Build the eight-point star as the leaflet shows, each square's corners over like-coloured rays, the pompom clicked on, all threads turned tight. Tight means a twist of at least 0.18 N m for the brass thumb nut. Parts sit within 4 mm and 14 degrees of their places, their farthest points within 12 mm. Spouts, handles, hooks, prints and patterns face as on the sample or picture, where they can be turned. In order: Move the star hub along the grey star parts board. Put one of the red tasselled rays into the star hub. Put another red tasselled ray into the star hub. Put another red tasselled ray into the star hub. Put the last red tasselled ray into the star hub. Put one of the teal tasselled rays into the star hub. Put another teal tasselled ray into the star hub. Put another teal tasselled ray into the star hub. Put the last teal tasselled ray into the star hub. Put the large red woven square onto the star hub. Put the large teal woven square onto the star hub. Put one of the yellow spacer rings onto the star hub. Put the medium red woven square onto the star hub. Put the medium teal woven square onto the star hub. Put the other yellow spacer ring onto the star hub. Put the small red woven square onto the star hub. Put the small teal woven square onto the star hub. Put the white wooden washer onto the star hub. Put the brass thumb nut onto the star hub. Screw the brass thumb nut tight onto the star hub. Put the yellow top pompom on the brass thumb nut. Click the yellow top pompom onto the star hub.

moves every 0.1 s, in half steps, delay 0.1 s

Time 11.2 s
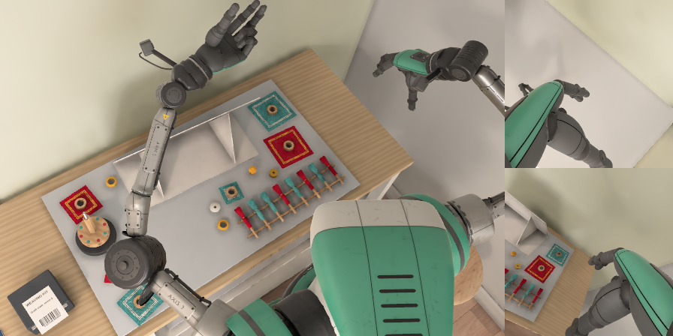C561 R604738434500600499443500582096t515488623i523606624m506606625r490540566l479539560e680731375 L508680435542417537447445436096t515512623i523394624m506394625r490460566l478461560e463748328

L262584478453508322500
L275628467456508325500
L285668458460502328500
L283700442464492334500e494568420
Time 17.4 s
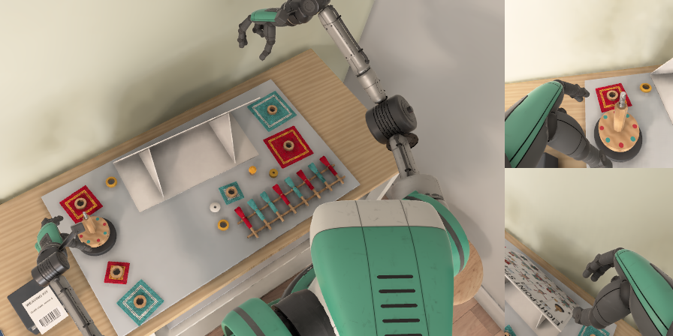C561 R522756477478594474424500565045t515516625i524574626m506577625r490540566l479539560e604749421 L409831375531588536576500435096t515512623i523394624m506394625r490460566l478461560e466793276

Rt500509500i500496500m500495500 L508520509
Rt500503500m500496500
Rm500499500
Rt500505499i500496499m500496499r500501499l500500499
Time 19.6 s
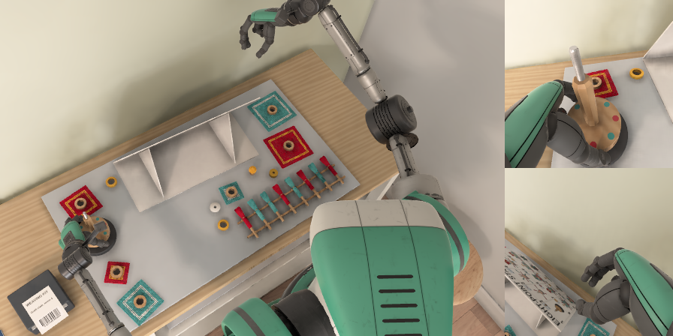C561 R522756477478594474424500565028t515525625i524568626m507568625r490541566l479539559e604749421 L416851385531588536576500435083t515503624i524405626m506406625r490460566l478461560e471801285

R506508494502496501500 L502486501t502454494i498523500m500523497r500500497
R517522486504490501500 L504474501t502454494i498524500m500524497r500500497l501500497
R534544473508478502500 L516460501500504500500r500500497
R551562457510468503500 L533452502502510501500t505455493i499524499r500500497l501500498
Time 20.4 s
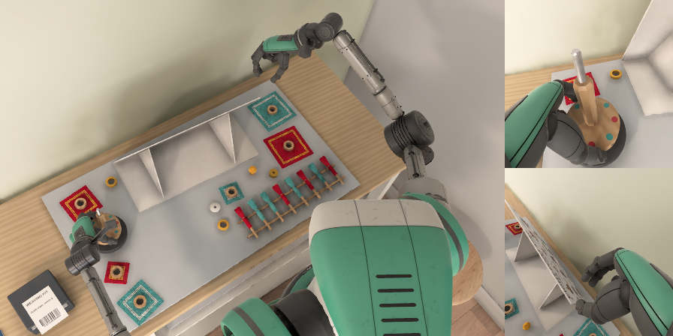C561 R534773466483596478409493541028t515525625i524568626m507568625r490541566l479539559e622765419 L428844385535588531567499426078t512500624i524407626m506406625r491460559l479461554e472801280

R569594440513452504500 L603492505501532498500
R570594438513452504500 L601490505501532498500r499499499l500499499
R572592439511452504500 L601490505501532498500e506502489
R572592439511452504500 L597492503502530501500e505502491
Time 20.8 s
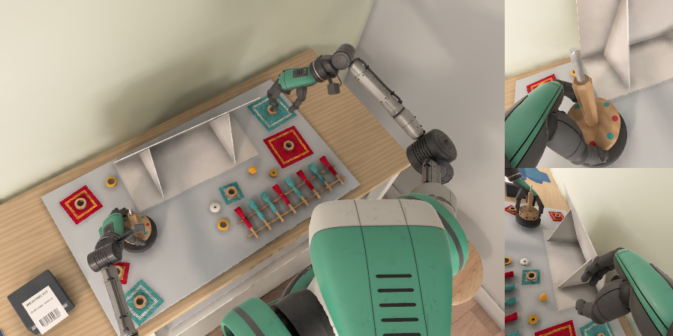C561 R548793454487598482401488508028t515525625i524568626m507568625r490541566l479539559e639774412 L448844386541588522549499413078t514500624i524407626m506407625r490459557l479461552e474802276

R570592438511452504500 L577500503500524500500r500499499l500499499e505504497
R570594438511454504500 L552508502501518498500e508506502
R570594438511454504500 L525518500e507508504
R569594442513454504500 L511530499t504465497i499518500m500518498r500499500l500499500e508506502
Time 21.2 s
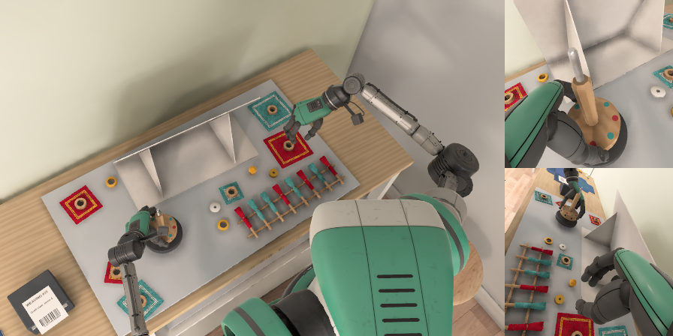C561 R561812442490599487404487475028t515525625i524568626m506568625r490541566l479539559e652776404 L465845386544588515533499406078t515500624i524407626m506407625r490458556l478459551e475803275

R560594448511458504500 L503526499500500500500t501488501i499506501m500506500l500500501
R549592457508466502500 L501514498t500501500i500499500m500499500r500501500
R532590470504478501500 Lt500501500r500501500l500501500
R517586486502490501500 Lt500501500i500498500m500498500
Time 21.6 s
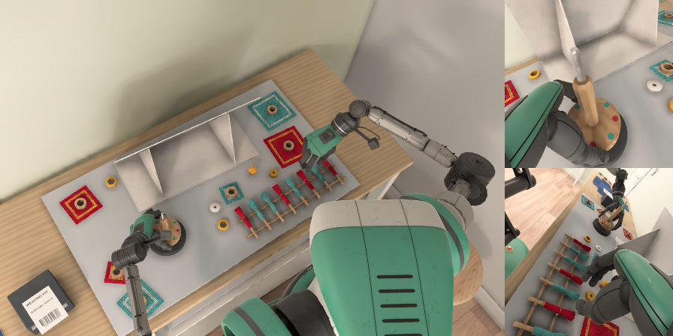C561 R573831432490599493416488448028t515525625i524568626m506568625r490541566l479539559e660776398 L466850386545588515531500405081t515502624i524406626m506406626r490458556l478459552e477804276

R506568495 Lt500501500i500498500m500498500
R501546498 Lt500505500i500495500m500494500r500500501l501500501
R500520500 Lt500510499i500493500m500490500r500502503l501500503
R500506500 Lt500508499i500494499r500501506l501501503
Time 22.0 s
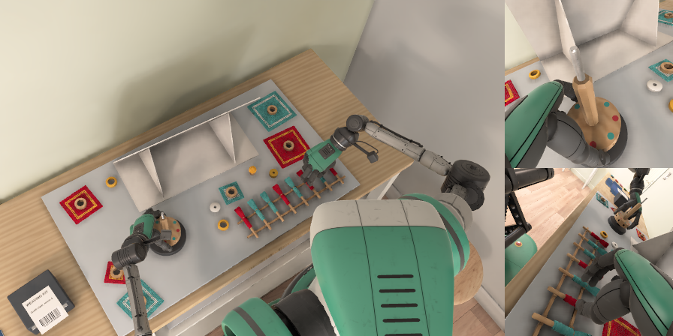C561 R575845430490599493418488444028t515525625i524568626m506568625r490541566l479539559e658781396 L466851386545588515532500405088t515505624i524402626m506402626r490459556l478460552e477805276

Li500495499r500501504l501501506
Lm501498500r500500503
Lr500500502
L500500500r500500502l500500502
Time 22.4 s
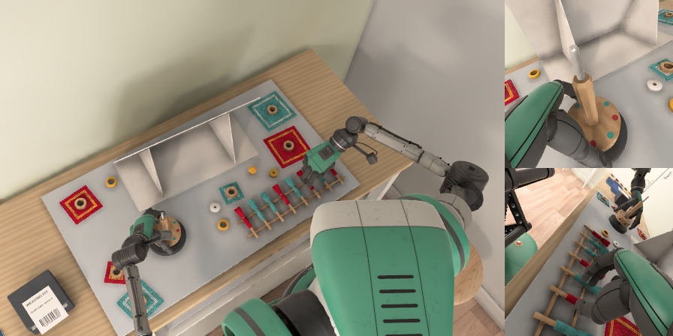C561 R575846430490599493418488444028t515525625i524568626m506568625r490541566l479539559e658781396 L466851386545588514532500405096t515513623i524394624m506394626r490460562l479461558e477805276

Lr500500502
R499498502 Lr500500502
Lr500500502
R500498500
Lr499499502
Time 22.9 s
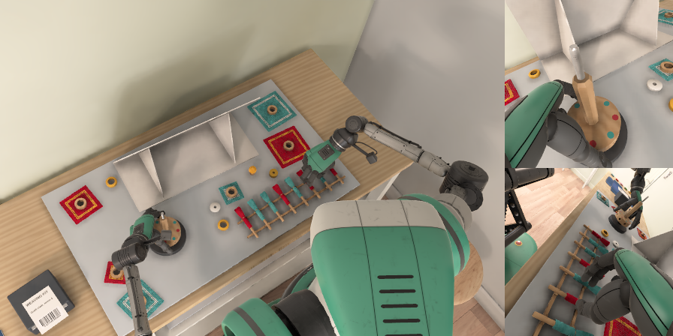C561 R575846430490599493418488444028t515525625i524568626m506568625r490541566l479539559e658781396 L466851386545588514532500405096t515513623i524394624m507394626r490460565l479461559e477805276

hold
L496492499
L490480497
L479456493
L464430489r500500499
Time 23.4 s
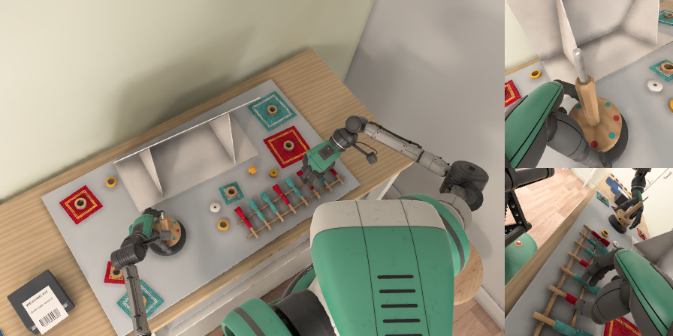C561 R575846430490599493418488444028t515525625i524568626m506568625r490541566l479539559e658781396 L465849386545588514532500405096t515513623i524394624m507394626r490459567l479461560e476804275

L456406486502502501500
L456390486501504503500
L482386492503514505500t500489501i500505501m500506499
L518388503506528508500t500484501i500511501m500511499
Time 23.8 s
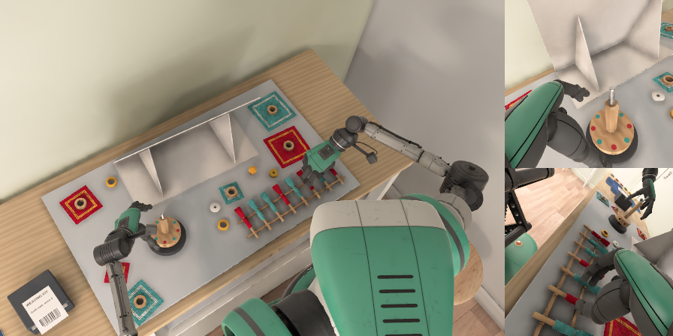C561 R575846430490599493418488444028t515525625i524568626m506568625r490541566l479539559e658781396 L458832383544589515530501405096t515513623i524394624m507394626r490459566l479461560e470798274

L557408514508542513500t500485501i500513501m500512500
L584436520511550518500t500487500i500512500m500513500
L604474524513554519500t500487500i500512500m500513500
L614514525513554519500t500487500i500511500m500512500
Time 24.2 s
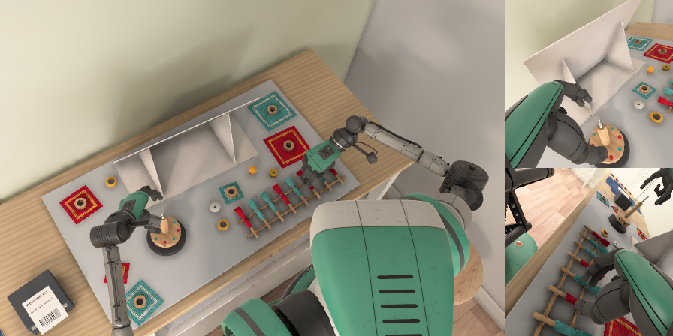C561 R575846430490599493418488444028t515525625i524568626m506568625r490541566l479539559e658781396 L466813385538592509505508400072t515495624i524408626m507407625r490459566l479461560e466794278

L618544524513554519500t500488500i500512500m500512500
L618556524513554519500t500490500i500512500m500512500
L618558524513552519500t500491500i500512500m500512500
L619558527513552519500t501498500i500502500m500502500
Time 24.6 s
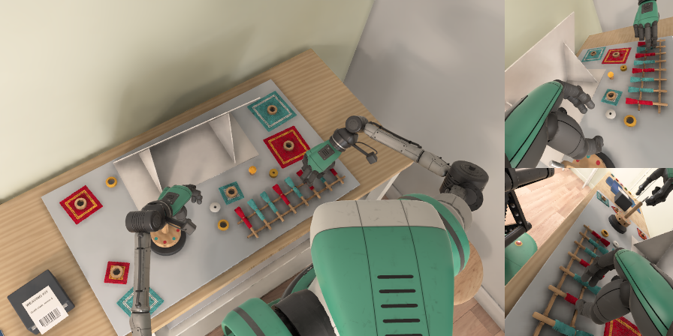C561 R575846430490599493418488444028t515525625i524568626m506568625r490541566l479539559e658781396 L486818389529596505470514406045t515481624i524422626m507421625r490459566l479461560e470799285

L619558527513552519500t502484496i499508498m499508498r500500498l500500498
L618558524511554518500t500499500i500503500m500503500r501500500l501500500
L607560521512548516500t500492498i500506499m500505499r500500499l501500500
L585560516510538514500t502482494i499512497m500510497r500500497l500500498
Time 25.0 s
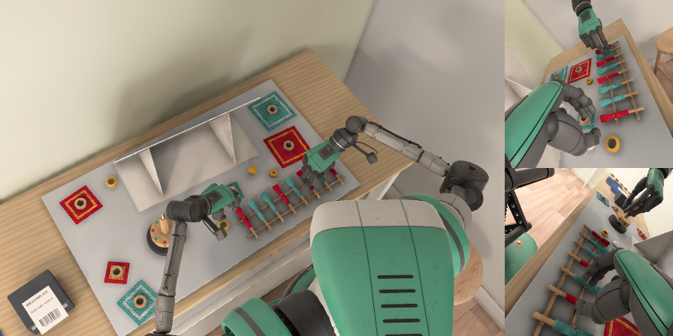C561 R575846430490599493418488444028t515525625i524568626m506568625r490541566l479539559e658781396 L510831394517598505436515425023t516469623i523432625m506431624r490460565l478461558e476804296

L556556509508526509500t500504501i500499500m500500501r500500501l500500501
L528544505
L508528500502504501500m500494502r500500502
L502512501500500500500
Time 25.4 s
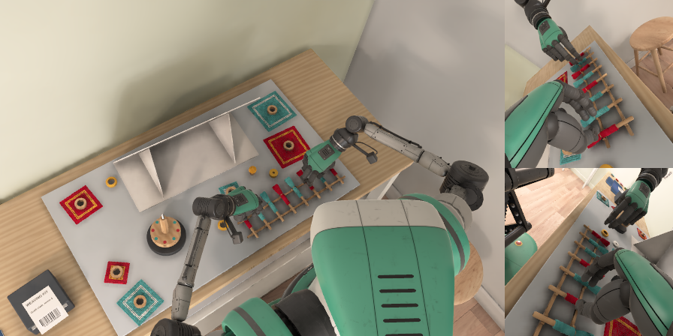C561 R575846430490599493418488444028t515525625i524568626m506568625r490541566l479539559e658781396 L526842397510599507418512444013t516464622i523437624m506436624r490460565l479461559e482807302

hold
L500500500
hold
R500510500500498500500 L501510498
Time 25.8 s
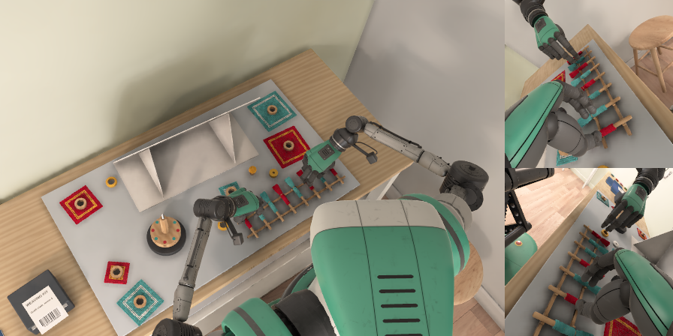C561 R575846430490599493418488444028t515525625i524568626m506568625r490541566l479539559e658781396 L526845397510599507418512444027t515474624i524432625m506432625r490460566l479461560e482807302

R499530502 L503528499500502500500
R497546501 L505544497
R497550501 L504550499
R499540502 L503540499
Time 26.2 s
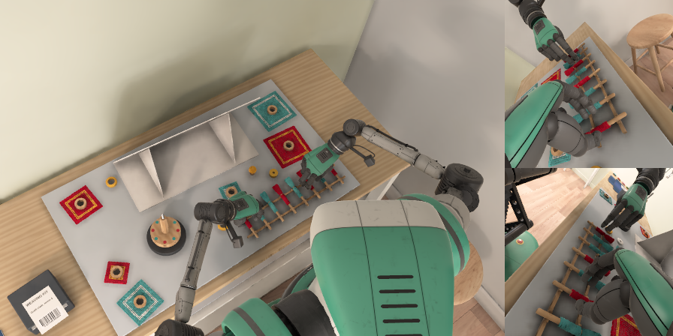C561 R575852430490599493419488443028t515525625i524568626m506568625r490541566l479539559e656784396 L527851397510599507418512445027t515474624i524432625m506432625r490460566l479461560e483808301

R500524500 L500524500
R500510500 L500510500
R501506498 L501506498
R500506500 L501506498
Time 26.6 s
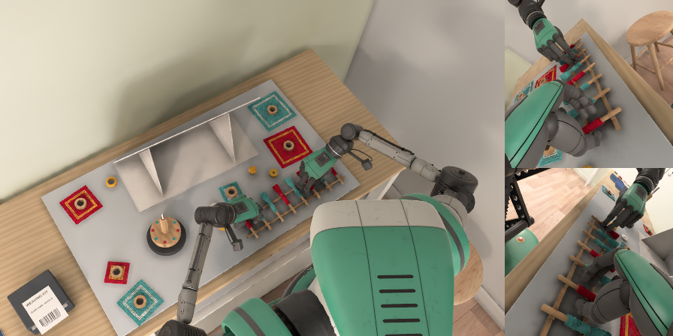C561 R575857431490599493418488443028t515525625i524568626m506568625r490541566l479539559e654787395 L527856397510599507418512445027t515474624i524432625m506432625r490460566l479461560e485809301

R500506500 L500506500
R500504500 L500506500
R500506500 L500506500
L500506500
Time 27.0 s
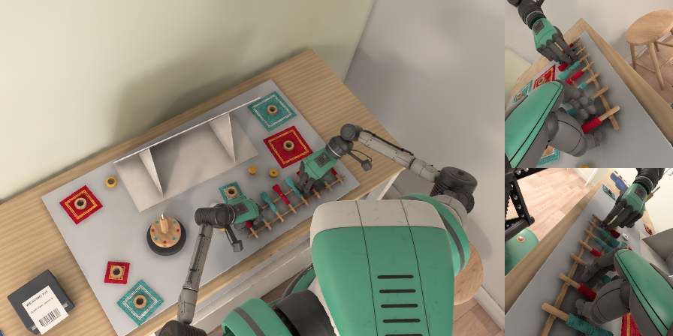C561 R575858431490599493418488443027t515526625i524568626m506568625r490541566l479539559e654788395 L527857397510599507418512445027t515474624i524432625m506432625r490460566l479461560e485809301

R501506498
Rt499500500
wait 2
R501502498498498499500 L501498503
R499500497t500503500i500497500m500497500 L503496503t500498500i500501500m500502500
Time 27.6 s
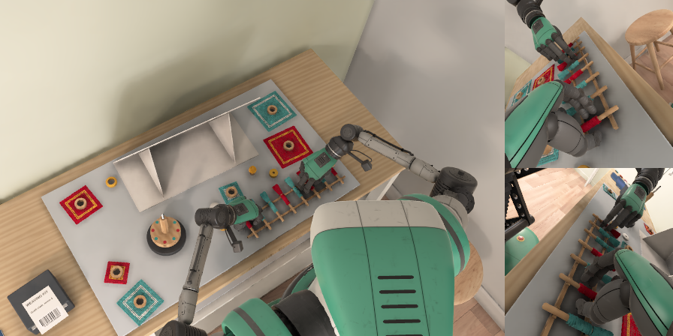C561 R575858431490599494418488443027t515526624i524568626m506568625r490541566l479539559e654788395 L527858397510599507418512445027t515474624i524432625m506432625r490460566l479461560e485809301

Rt500505500i500494500m500495500 Lt500496500i500504500m500505500
Rm500495500 L501498503t500496500
Rt500505500i500494500m500495500 Lt500496500i500504500m500505500
Rt500504500i500494500m500495500 Lt500497500i500504500m500505500
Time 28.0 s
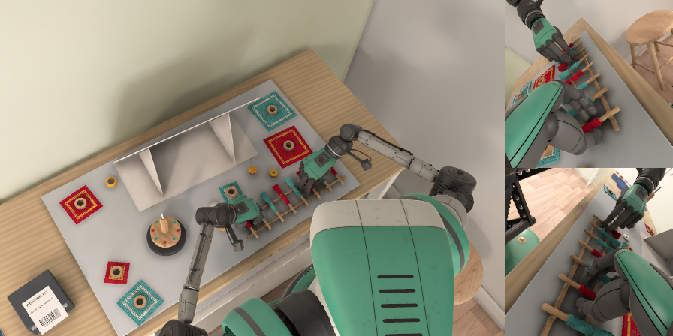C561 R575858430490599493419488443019t515529624i524563626m506564625r490541566l479539559e653788395 L527858398510599507418512445020t515471624i524435625m506436625r490460566l479461560e485809302

R500498500t500504500i500494500m500495500 Lt500497500i500504500m500505500
Rt500505500i500494500m500495500 Lt499496500i500504500m500505500
Rt500500499i500499500m500495500 Li500504500m500505500
Rt500504499i499496499m500498499 Lt500501500i500504500m500501500
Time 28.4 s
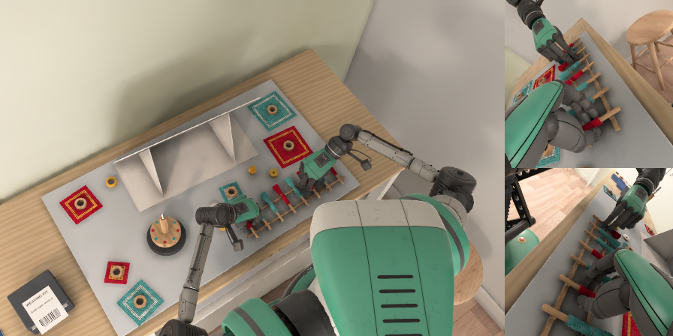C561 R575858430490599493419488443010t515533625i524558626m507558626r490541566l479539559e653788395 L527857398510599507418512445012t515468624i524440625m506442625r490460566l479461560e485809302

Rt501511496i498493497m499496497r500500498l500500499 Li500504500m500500499
Rt502517495i498490496m499494496r500500497l501500497 Lt500495499i500501500m500503499
Rt502519494i498490496m499492496 Lt501487497i499502499m500506498r500500498l500500498
Rt502518494r500500497l501501497 Lt501481495i499505498m499508497r500500497
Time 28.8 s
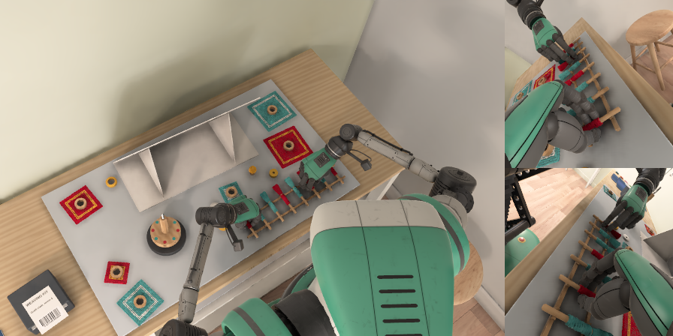C561 R575858430490599493419488443009t515533624i524557626m506557625r490541565l479539559e653788395 L527857398510599507418512445012t515469625i524443626m506442625r490460566l479461560e485809302

Ri498490496r500500497 Lt501481494i498507497m499509496r500500497l501500497
Rl500500498 Li499508497m499510495r500500497
Rr500500497l500500498 Lr500500497l501499497
Lr500500497
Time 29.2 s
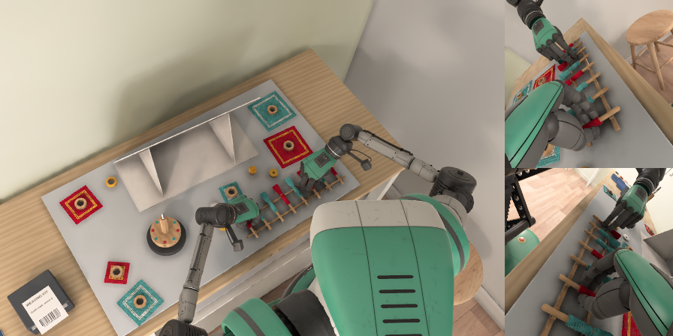C561 R575858430490599493419488443008t515534624i524557626m506557625r490540561l479540555e653788395 L527857398510599507418512445008t515466624i523443625m506443626r490460563l479461557e485809302

Rr500501497l500501498 Lr500500497l500500498
Lr500500497l500500498
hold
Rr499501498l500501499 Lr500499498l500499498
hold
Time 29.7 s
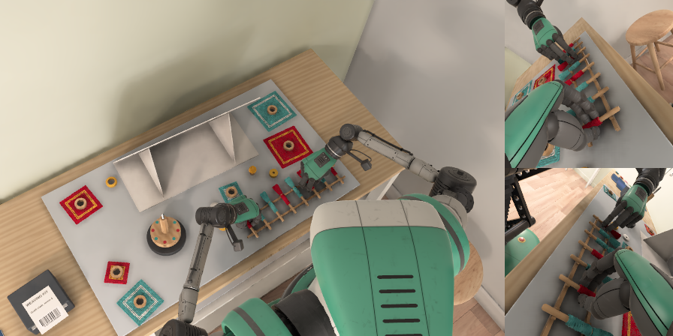C561 R575858430490599493419488443008t515534624i524557626m506557625r490541557l479541552e653788395 L527857398510599507418512445008t515466625i524443625m506443625r490460558l479460553e485809302

hold
R500486500 L500486500t502482494r499499499l500499499
R500470500 L500466500
R496448499500504500500 L492440504499498502500
R487434494499510497500 L482424509500494500500r500499499
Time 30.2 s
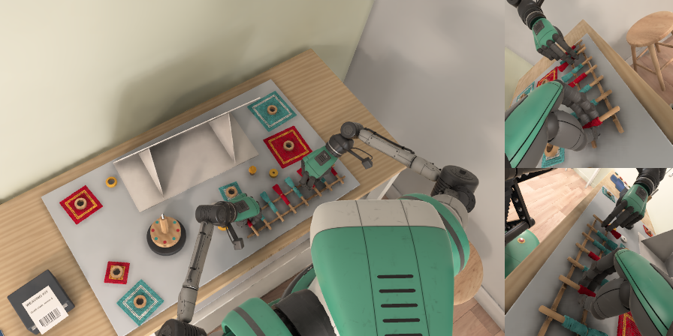C561 R575854430490599493419488443008t515534624i524557626m506557625r490542556l478541551e654787395 L527853398510599507418512444008t515466625i524443625m506443625r490458557l478458551e485809302

R464442480497526495500 L454426525500486500500
R441464469495544490500 L425440537501478498500
R419484458493562487500 L403450549503472499500
R404492451494572486500 L391456554504470499500
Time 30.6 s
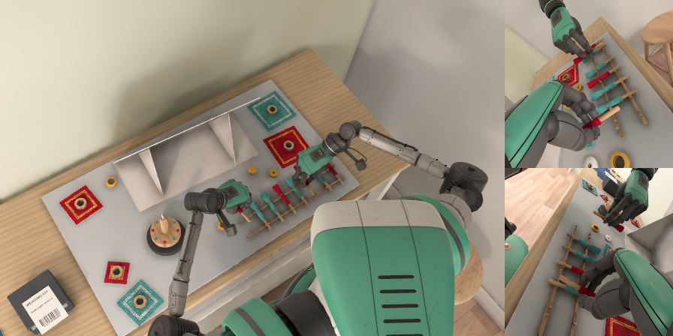C561 R567844426494600492408492463008t515534624i524557626m506557625r490542556l478541551e658782396 L516839403509599508425513436008t515466625i524443625m506443625r490458556l478458551e480805304

R398496445492576485500 L386458555504468499500
R398496445492576485500 L384460549503466499500
R398496445494576486500 L378466535504462499500
R397494447495578484500 L373476517504460499500
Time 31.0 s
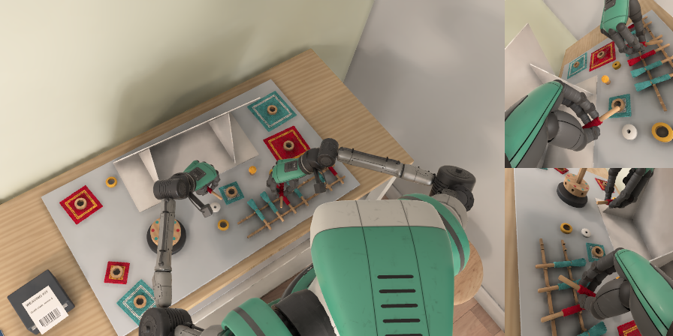C561 R550844416500599488400501507008t515534624i524557626m506557625r490542556l478541551e653787396 L496832413508599512439515422008t515466625i524443625m506443625r490458556l478458551e476800308

R397494447495578484500 L371490489504460499500
R397494447495578484500 L375504465504460499500
R398496445495578484500 L384518443504460499500
R398496443493578483500 L395528427504464499500
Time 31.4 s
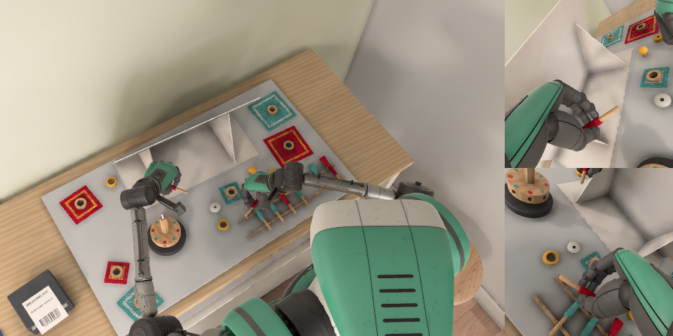C561 R527842404503598481423514562008t515534624i524557626m506557625r490542556l478541551e632803393 L467830412505598518467518408008t515466625i524443625m506443625r490458556l478458551e472798302

R400496444493578481500e339530458 L402536417504466499500
R402496444493576481500e342502469 L407538414504468499500
R405498447495572484500e349486467 L417538417503470499500
R412502453496564486500e366478458 L429536427502474501500
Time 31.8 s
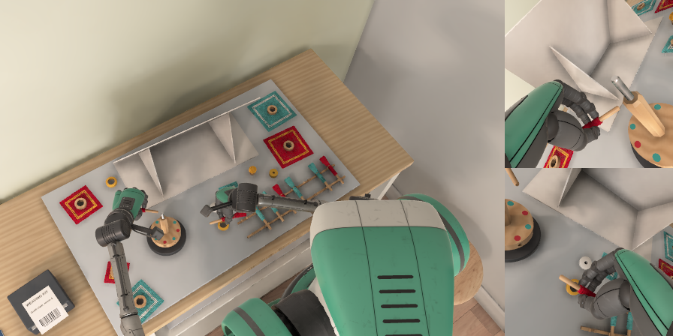C561 R506842393502596473468526591008t515534624i524557626m506557625r490542556l478541551e601810385 L447837395501598521490522403008t515466625i524443625m506443625r490458556l478458551e470799285

R432516464497546489500e402476465 L456542446500480500500
R454530479498528493500e440474485 L481546467500488500500
R475536494e471480506 L504546487500494500500
R485530502e486484512 L511534497
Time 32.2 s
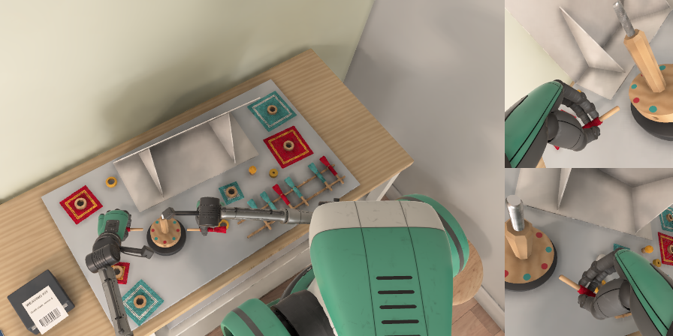C561 R493846387501595470497530595008t515534624i524557626m506557625r490542556l478541551e580805379 L439846385499598522502522403008t515466625i524443625m506443625r490458556l478458551e471799275

R494518500e495492509 L512520502
R498506499e499496504 L504506501
Re499500502
hold
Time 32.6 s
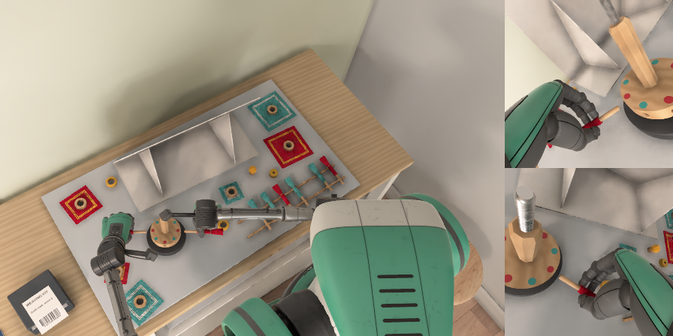C561 R492849387501595470497530595008t515534624i524557626m506557625r490542556l478541551e578803381 L440849386499597522502522403008t515466625i524443625m506443625r490458556l478458551e472801275

R500500500
R494502500501500498500 L506500502500502500500
R489506501502500494500e480484502 L514500502500504500500
R485504502e477480507 L518500502
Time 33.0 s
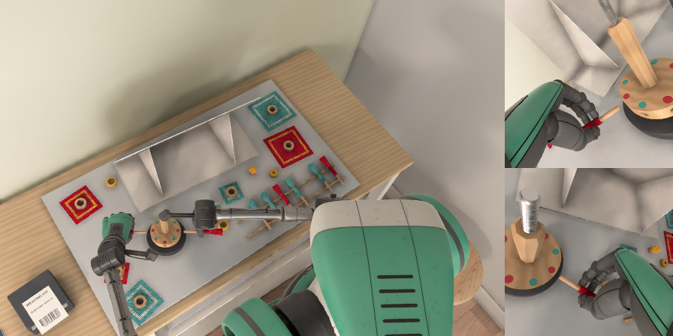C561 R491850387501595470497530595008t515534624i524557625m506557625r490542556l478541551e577803381 L441849386499597522502522403008t515466625i524443625m506443625r490458556l478458551e472801275

R485502502e481482509 L516500501500502500500
R485500500e486486506 L515500500
R488498498e488486505 L512500502
L508500500
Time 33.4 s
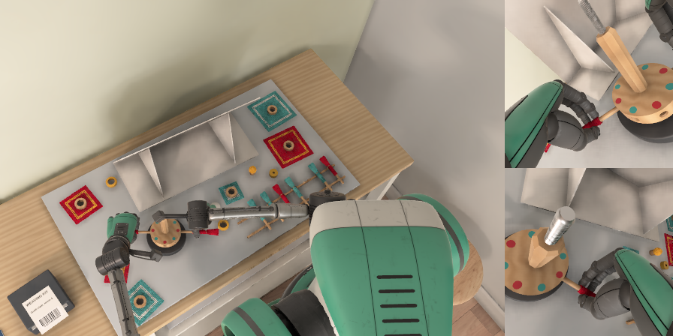C561 R488851387503596471498529596008t515534624i524556625m506557625r490542556l478541551e573799382 L444850386499597522500522403008t515466625i524443625m506443625r490458556l478458551e473801274

hold
hold
hold
R489498501t503525490i496486495m500489495r500501500 L513498500t503475490i497512495m499514493r500499500
R479498500t504530487i496484493m500486493e479482500 L523498501t503470487i497514494m499517491
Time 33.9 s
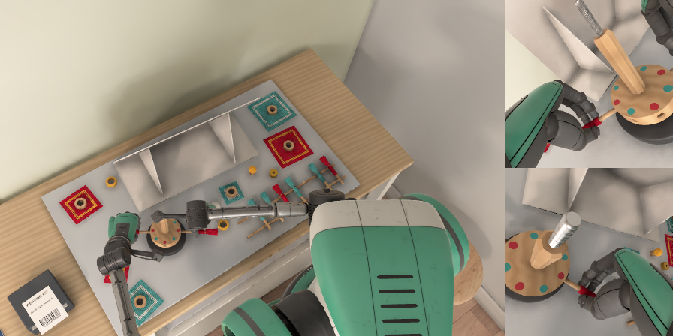C561 R488850387503596471498529596008t514534624i524556625m506557625r490542556l478541551e572798383 L445850386499597522500522403008t515466625i524443625m506443625r490458556l478458551e473801274

R471496499i497483493m499486493e470470503 L531498501t504469486
R467496498t506530487e468466502 L535500503
R467496498497500501500i496484493e468470496 L537500501i497514494
R471496497e473476494 L534500500
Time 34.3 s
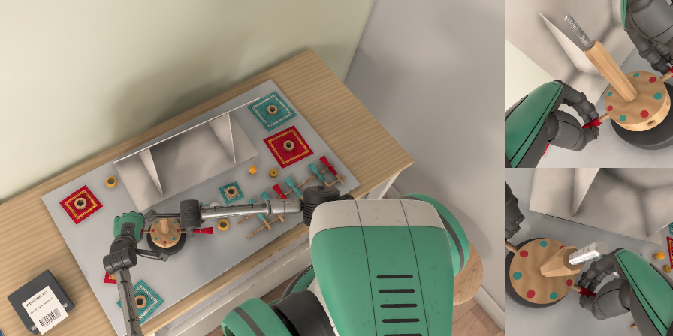C561 R483851387504596471498529596007t512534624i526555625m506557625r490543556l478541551e568793383 L449849386499597522501522403007t514466624i524444625m509444625r490457556l478458551e474802273

R479494500t510531486l500501499e482484497 L523500501
R487496500
Rt512531486m500486493 Lt508469486
hold
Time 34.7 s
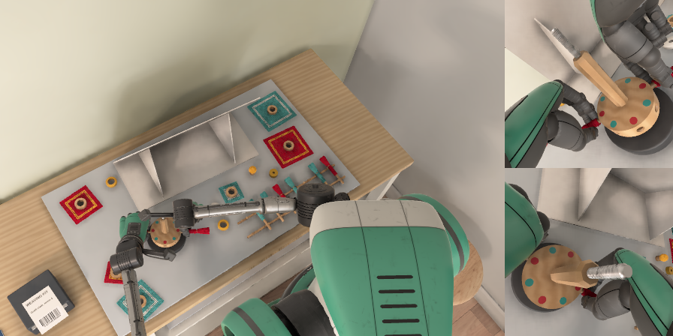C561 R480851387504595470499530595006t509535624i523555625m505557625r490543556l478542551e564790382 L452849386499597522501522403007t512466624i523444625m509444625r490457556l478458551e475803272

Rt510524491i498488495m500489495 Lt507476491i499510496m497513494
R498496499t503508498i499496499m500496499 L506502500t502492498i500503499m499504498
R503496499t500499500i500501500m499500500e505498510 L500502500t500501500i500499500m500499500
R504496499t500499500i500501500m499501500 Lt500501500i499499500
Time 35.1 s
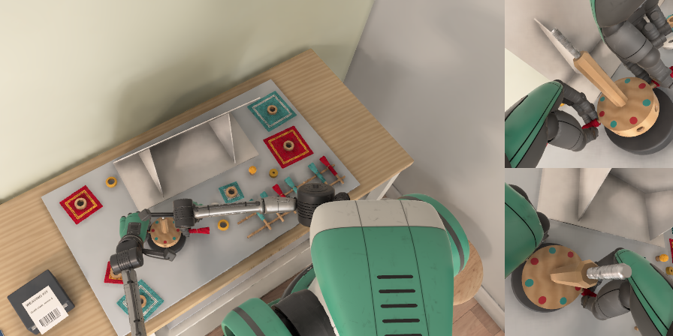C561 R480850387504595470498530595007t509534624i523556626m506557626r490543556l478542551e564790383 L452849386499597522501522403008t512466625i523444625m509444625r490457556l478458551e475803272

Rt500499499i500501499m499502499 L500498500t500501500i499498500m500498500
R504488501t500499499i500502499m500502499e501490511 L498484499t500501500i500498500m500498500
R506472502t501495500i500507500m500505500r500499501l500499501e503480524 L494468500t501504499i500494500m500493499r500501501l500501501
R514452502t503493501i500512500m501509500r500498504l501498503e510472541 L479446502t502508499i501491500m499490499r500500503l500500503
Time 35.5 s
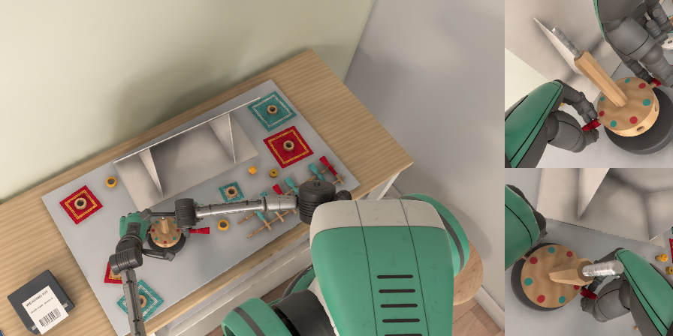C561 R481850387503595470498530595012t509532623i523558625m505560625r490543556l478542551e565789384 L452849386500598522500522402013t512469625i523441625m509441625r490457556l478458551e475802272

R528442505500498500500t504495501i501508500m501507500r500499503l501498505e521470555 L470436503t502506500m498492500r500502506l500501503
R546440512501492503500t504498500r500499507l500499503e543480564 L473436512500504500500t502502500r500501503l501503504
R564448522501484503500l501498503e565492567 L491450529498508499500r500503504l501502504
R583470536502466507500r500499505l501498503e597502570 L521466555498514499500t501499500r500502503l500500503
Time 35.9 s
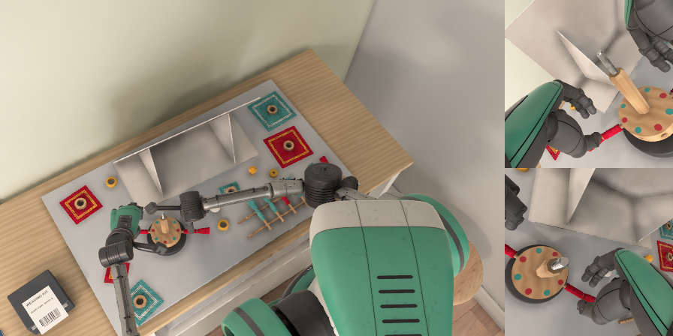C561 R486839388503596471496529595027t513526624i524568625m506568625r490541561l478540555e570784395 L447837387500597522499522403028t514475624i524433625m507432625r490459561l478460555e471799273

R596492549503450509500r500500502e626502573 L549476578498518499500r500501503l500499503
R606504556505442512500r500500501l500500502e648506563 L571482596497524501500r500500502l500500502
R610506558505438512500r500500501 L579484602497526501500
R610504558505438512500 L585484602497528501500r500499501
